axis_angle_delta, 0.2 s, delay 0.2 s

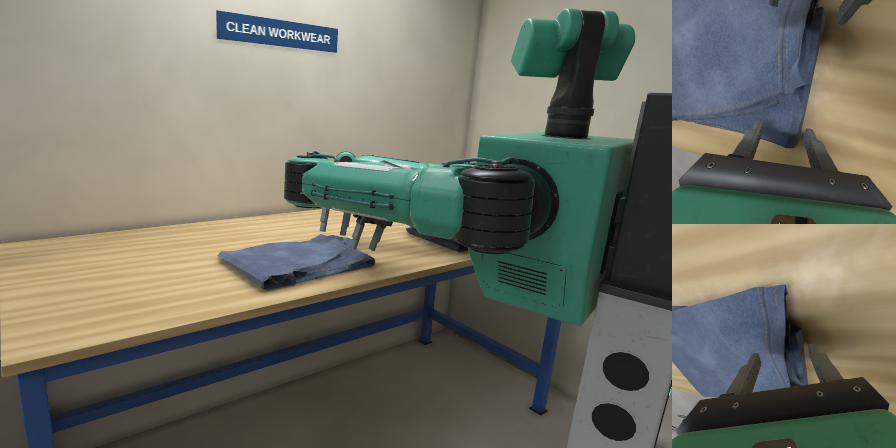R 706 -152 862, -8 31 -95, -24 -93 -28, 70. L 554 -108 857, 21 17 -96, -25 -94 -22, 60. Base. Camera -193 924 1248, 62 -75 -25, -76 -65 5

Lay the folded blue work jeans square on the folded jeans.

right position: -0.1 0.0 -1.9; rotation: -0.87 0.50 -0.03 0.8
left position: -0.2 0.2 -2.0; rotation: -0.87 0.49 0.00 0.5
base: 0.0 0.0 0.0
